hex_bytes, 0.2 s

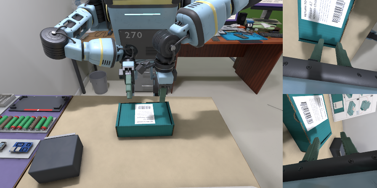R -56 369 481, 3 41 -91, 2 -91 -41, 51. L 75 365 452, 0 100 -1, -3 1 100, 31. Base. Camera 1293, -1 62 79, 100 1 0

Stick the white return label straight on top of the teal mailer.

5E491A8B18D080580D7F55A07AB74A7E97FF7FE957800800800
